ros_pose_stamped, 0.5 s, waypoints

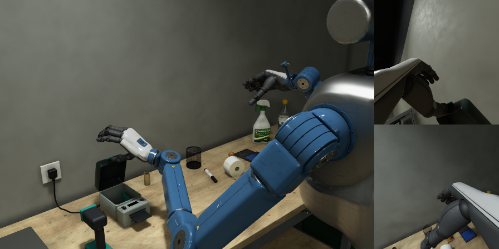R 729 -295 451, 62 52 -59, 75 -62 24, 136, tips 21 -15 175, 30 148 177, 6 149 178, -18 150 173, -40 147 146. L 947 313 290, 80 48 -37, -32 -18 -93, 81, tips 21 -14 177, 30 -116 178, 6 -117 178, -18 -118 173, -39 -121 155. Camera -402 1019 945, 72 -60 -35, -64 -76 -1
right_pose: {position: {x: 0.7288, y: -0.2948, z: 0.4513}, orientation: {x: -0.781, y: -0.429, z: -0.445, w: 0.090}}
right_gripper: {position: 0.1363}
right_thumb: {thumb_x: 0.0212, thumb_y: -0.0155, thumb_z: 0.1753}
right_index: {index_x: 0.0299, index_y: 0.1484, index_z: 0.1770}
right_middle: {middle_x: 0.0056, middle_y: 0.1491, middle_z: 0.1780}
right_ring: {ring_x: -0.0178, ring_y: 0.1497, ring_z: 0.1727}
right_little: {little_x: -0.0399, little_y: 0.1470, little_z: 0.1459}
left_pose: {position: {x: 0.9466, y: 0.3126, z: 0.2895}, orientation: {x: -0.718, y: 0.410, z: -0.276, w: 0.490}}
left_gripper: {position: 0.0812}
left_thumb: {thumb_x: 0.0209, thumb_y: -0.0140, thumb_z: 0.1766}
left_index: {index_x: 0.0297, index_y: -0.1163, index_z: 0.1783}
left_middle: {middle_x: 0.0059, middle_y: -0.1167, middle_z: 0.1779}
left_ring: {ring_x: -0.0176, ring_y: -0.1177, ring_z: 0.1726}
left_little: {little_x: -0.0393, little_y: -0.1205, little_z: 0.1550}

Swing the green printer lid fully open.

right_pose: {position: {x: 0.7291, y: -0.2940, z: 0.4515}, orientation: {x: -0.781, y: -0.429, z: -0.446, w: 0.090}}
left_pose: {position: {x: 1.0138, y: 0.3151, z: 0.2895}, orientation: {x: -0.733, y: 0.422, z: -0.265, w: 0.464}}
left_gripper: {position: 0.0796}
left_thumb: {thumb_x: 0.0219, thumb_y: -0.0157, thumb_z: 0.1765}
left_middle: {middle_x: 0.0059, middle_y: -0.1166, middle_z: 0.1779}
left_ring: {ring_x: -0.0177, ring_y: -0.1176, ring_z: 0.1726}
left_little: {little_x: -0.0391, little_y: -0.1210, little_z: 0.1551}
